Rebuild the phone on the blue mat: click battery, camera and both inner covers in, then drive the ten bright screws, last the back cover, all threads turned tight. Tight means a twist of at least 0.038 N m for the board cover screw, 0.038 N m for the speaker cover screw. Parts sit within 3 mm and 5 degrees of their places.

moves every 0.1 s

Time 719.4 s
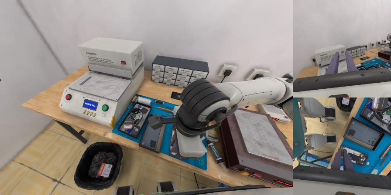C546 R527604280501600500517500599009e599548298 L410535300561499579579500439024e382514176 E495546

R500502500500559500500
R500502500500559500500
R500502500500560501500
R500502500500560501500
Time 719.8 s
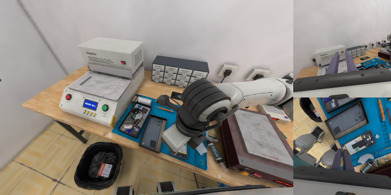C546 R527604280500600500587500549009e599548298 L410535300561499579579500439024e382514176 E495546

R500502500500560500500
R499502500500560500500e500498500
R500502500500559500500
R500502500500555500500
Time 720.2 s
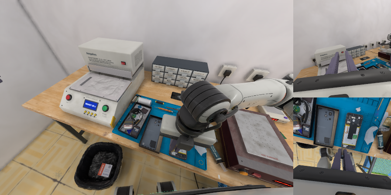C546 R527605280499600500597501474009e599549298 L410536300561499579579500439024e382515176 E495546

R500502500500535500500
R500502500500513500500
hold
hold
R500500500
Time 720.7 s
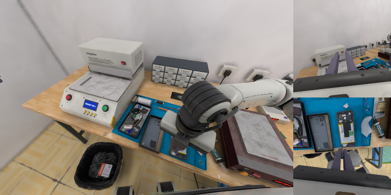C546 R527605280499600500584501446009e599549298 L410536300561499579579500439024e382515176 E495546

R499499500500496500500
R499499500500476500500
R500499500500454500500
R501500500500444500500
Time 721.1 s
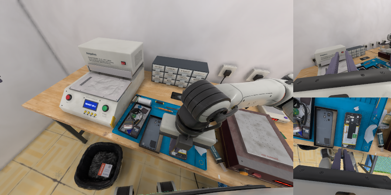C546 R526604280499600500598500479009e599549298 L410536300561499579579500439024e382515176 E495546

R501500501500442500500
R500500501500442500500
R500500500500442500500e500497500
R500500500500441500500
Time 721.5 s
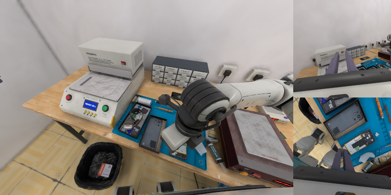C546 R527605280500600499578500563009e599549298 L410536300561499579579500439024e382515176 E495546

R500500500500441500500
R500500500500442500500
R500500501500442500500
R500500501500441500500
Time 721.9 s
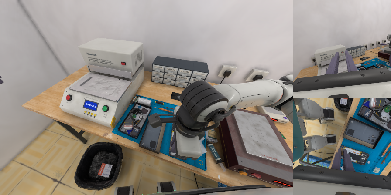C546 R527605280500600500511500599009e599550298 L410537300561499579579500439024e382515176 E495546

R500500500500441500500
R500500500500442500500
R500500500500442500500
R500500500500442500500
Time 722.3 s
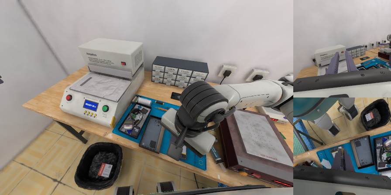C546 R527605280500600500422500563009e598550298 L410537300561499579579500439024e382515176 E495546

R499500500500442500500
R499500500500441500500
R500500500500441500500e500498500
R500500500500442500500
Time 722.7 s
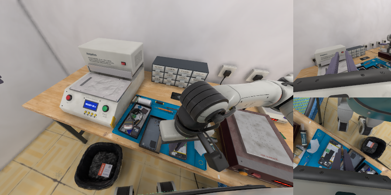C546 R526605280500600500402500479009e598550298 L410536300561499579579500439024e382515176 E495546

R500500500500442500500
R500500500500442500500
R500500500501446500500
R500501499501466500500
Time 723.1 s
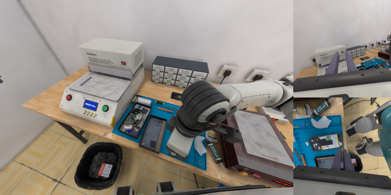C546 R526605280500600500452500412009e599550298 L410536300561499579579500439024e382515176 E495546

R500503499500492500500
R500503500500523500500
R500502500500547500500e500497501
R501502500500557500500
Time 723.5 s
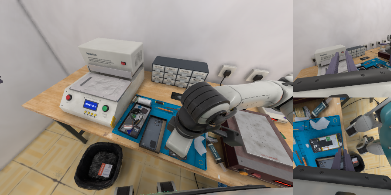C546 R526605280500600501440501420009e598550298 L410536300561499579579500439024e382515176 E495546

R501502500499559500500
R501502500499559500500
R501502500500560500500
R500502500500560500500
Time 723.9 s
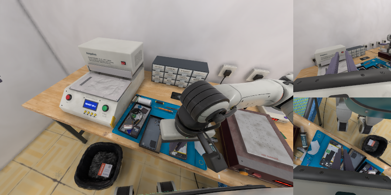C546 R527605280500600501400500506009e598549298 L410536300561499579579500439024e382514176 E495546

R500502500500560500500
R501502500500560500500
R501502499500559500500
R501502499500559500500e502500499
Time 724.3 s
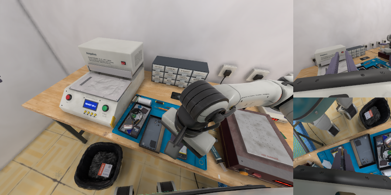C546 R527605280501600500442500581009e598550298 L410536300561499579579500439024e382514176 E495546

R501502500500560500500
R501502500500560500500
R500502500500560500500
R500502499500560500500e502501500
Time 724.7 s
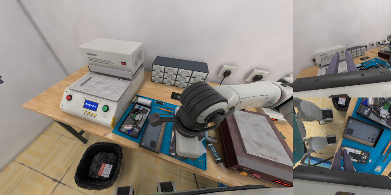C546 R527605280501600500527500596009e598551298 L410537300561499579579500439024e382515176 E495546

R500502499500560500500
R500502499500560500500
R500502499500559500500
R500502500499559500500e503500499
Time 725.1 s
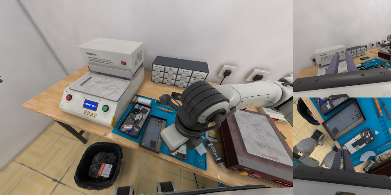C546 R527605280500600500592500540009e598551298 L410536300561499579579500439024e382515176 E495546

R500502500499560501500
R500502499500560500500
R500502499500556500500
R500502500500535500500
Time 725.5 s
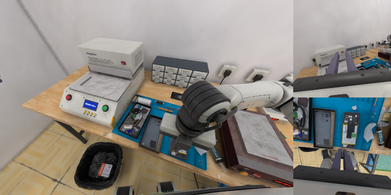C546 R527605280499600500589501455009e599551297 L410536300561499579579500439024e382514176 E495546

hold
R500502500500503500500
hold
hold
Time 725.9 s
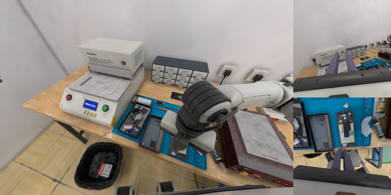C546 R527605280499600500584501446009e599551297 L410536300561499579579500439024e382515176 E495546

R499500500
R499499500500496500500
R500499500500476500500
R500499500500454500500
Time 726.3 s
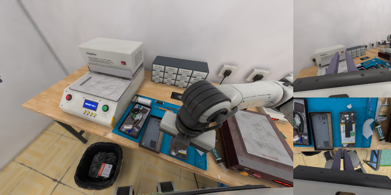C546 R527604280499600500592501460009e599550298 L410536300561499579579500439024e382515176 E495546

R500500500500444500500
R501500500500442500500
R501500501500442500500e500496500
R500500500500442500500
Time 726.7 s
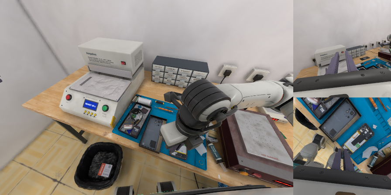C546 R527604280500600499594501534009e599550298 L410536300561499579579500439024e382515176 E495546

R500500500500441500500
R500500500500441500500
R500500501500442500500
R500500501500442500500
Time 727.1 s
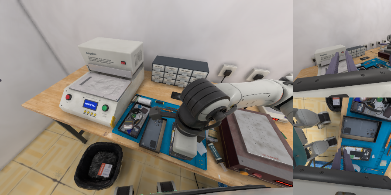C546 R527604280500600499522501598009e598550298 L410535300561499579579500439024e382514176 E495546

R500500501500442500500
R500500501500441500500e500498500
R500500500500441500500
R500500500500442500500
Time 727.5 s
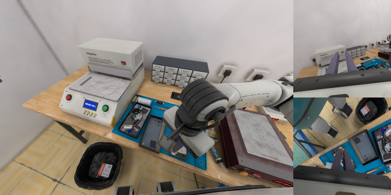C546 R527604280500600500438500578009e598550298 L410536300561499579579500439024e382515176 E495546

R500500500500442500500
R500500500500442500500
R500500500500442500500
R500500500500441500500
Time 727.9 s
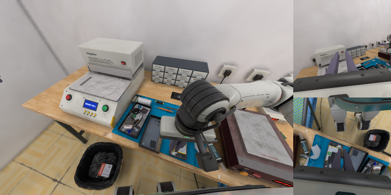C546 R527604280500600500400500501009e598551298 L410536300561499579579500439024e382515176 E495546

R499500500500441500500e500496501
R499500499501442500500
R500499499501442500500
R500500500500445500500
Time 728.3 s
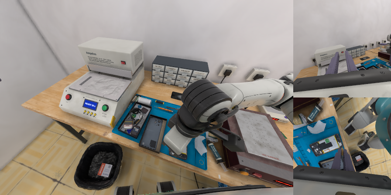C546 R526604280500600501428500431009e598549298 L410535300561499579579500439024e382514176 E495546

R500503500500466500500
R501504499500493500500
R501502499500523500500
R501503499499547500500
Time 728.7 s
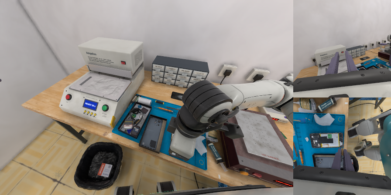C546 R527604280499600501455501410009e599550298 L410535300561499579579500439024e382514176 E495546

R500503500499557500500
R500502500499559499500
R501502500499560500500
R501503500500560500500
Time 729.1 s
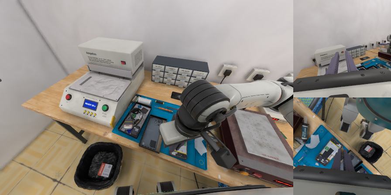C546 R527604280500600500401500484009e598551298 L410536300561499579579500439024e382514176 E495546

R501503500500560500500e500500499
R500502500500560500500
R500503500500560500500
R501503499500559500500
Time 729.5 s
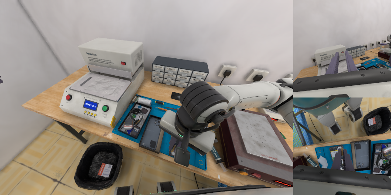C546 R527605280501600500426500567009e598552298 L410536300561499579579500439024e382515176 E495546

R501502499500559500500e502498500
R500503499500560500500e503488501
R500503500499560500500
R500502500500560500500e503495500
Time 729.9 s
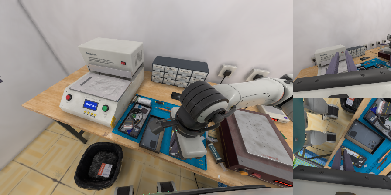C546 R527605280501600500505500600009e599548298 L410536300561499579579500439024e382515176 E495546

R501503499500560500500
R500503499500560500500
R500503499500560500500
R500503499500560500500
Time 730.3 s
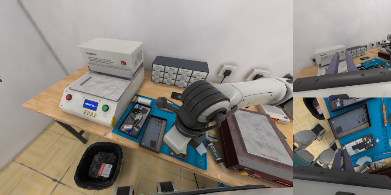C546 R527605280500600500581500559009e599548298 L410536300561499579579500439024e382514176 E495546

R500503500499559500500
R500503500499559500500e501500499
R500503499500560500500
R500503499500556500500
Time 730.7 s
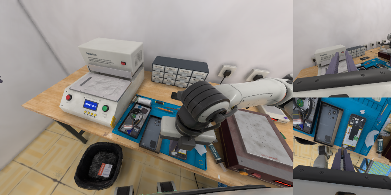C546 R527605280499600500597501474009e599548298 L410536300561499579579500439024e382515176 E495546

R500503500499535500500
R500503500499513500500
hold
hold
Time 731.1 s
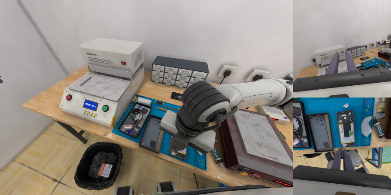C546 R527605280499600500584500446009e600548297 L410536300561499579579500439024e382515176 E495546

R500501500
R499499500500497500500
R499499500500476500500
R500499500500454500500
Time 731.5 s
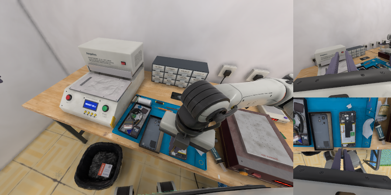C546 R526605280499600499592500460009e599548298 L410536300561499579579500439024e382515176 E495546

R501500500500444500500
R500500500500442500500e500497501
R500500500500442500500
R500499501500441500500
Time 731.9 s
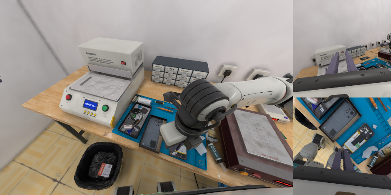C546 R527604280500600499590500544009e599547298 L410536300561499579579500439024e382514176 E495546

R500500501500441500500
R500500500500442500500
R500500500500442500500
R501500500500442500500
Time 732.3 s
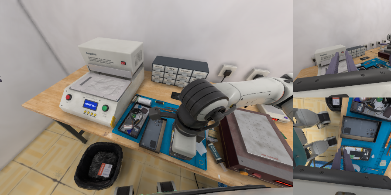C546 R527604280501600500522500598009e598548298 L410536300561499579579500439024e382514176 E495546

R500500501500442500500e502499500
R500500501500441500500
R500500500500441500500
R500500500500442500500
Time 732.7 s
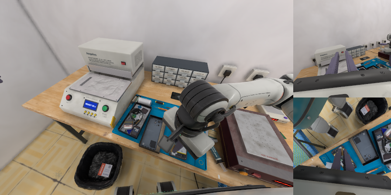C546 R527605280501600500438500578009e598549298 L410536300561499579579500439024e382515176 E495546

R500500500500442500500
R500500500500442500500
R499500500500441500500e500498500
R499500500500441500500
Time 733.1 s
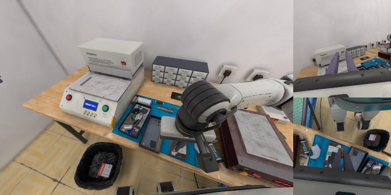C546 R527605280500600501400500501009e599549298 L410536300561499579579500439024e382515176 E495546

R500500500500442499500
R500500500500442499500
R500500499500441500500
R500501499500446500500
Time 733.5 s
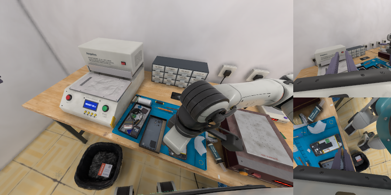C546 R526605280500600500437500423009e599549298 L410536300561499579579500439024e382515176 E495546

R500502499500467500500
R500503499500492500500
R501503500500522500500
R501503500500547500500e501499500
